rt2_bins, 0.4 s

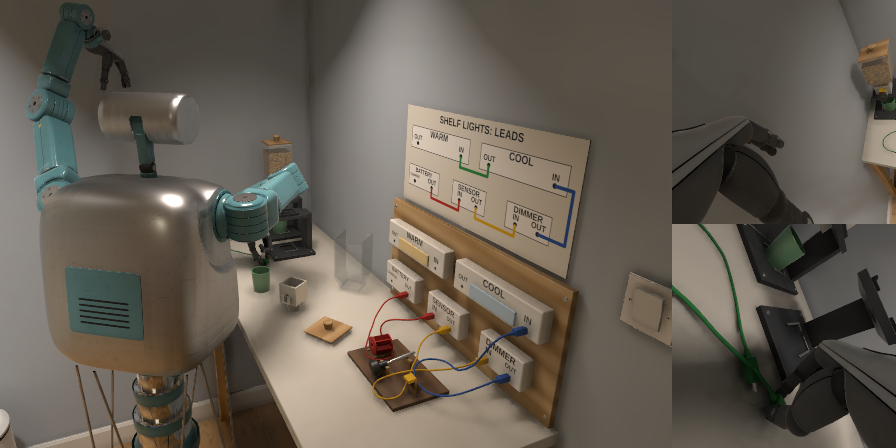R 522 -102 15, -15 -25 -96, 85 -53 0, 1, tips 15 35 124, 16 59 125, 7 44 69. L 480 342 585, 0 0 -100, -100 0 0, 96, tips 15 12 123, 21 -106 124, 4 -106 125. Base. Camera -942 -668 706, 92 20 -34, 21 -98 0

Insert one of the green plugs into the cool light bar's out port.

0 125 125 153 128 128 131 255 128 124 130 128 132 130 128 128 125 128 128 128 128 128 128 0 128 128 128 128 128 128 128 128 128 128 128 128
